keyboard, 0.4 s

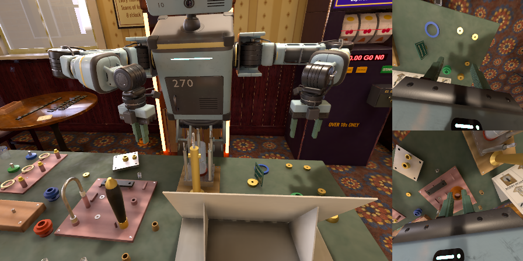R -200 352 616, 0 100 -1, 90 0 -44, 19. L 366 384 657, 0 100 0, 99 0 -13, 64. Base. Camera 1346, -2 47 88, 100 5 0

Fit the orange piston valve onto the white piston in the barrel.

R> d101 r26 w24 q10 x19
